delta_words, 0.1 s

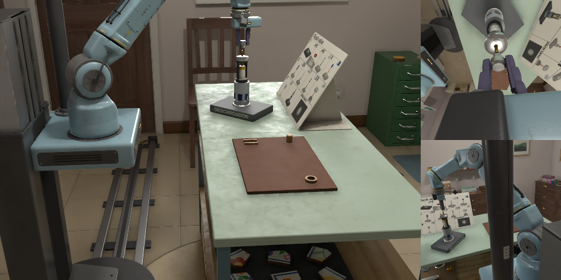R 103 341 1719, 0 100 0, 96 0 29, 23. Base. Camera 612, 0 39 92, 100 1 0

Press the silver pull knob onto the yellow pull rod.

R left 1 down 1 away 2 tipaway 0 close 10 B500500500
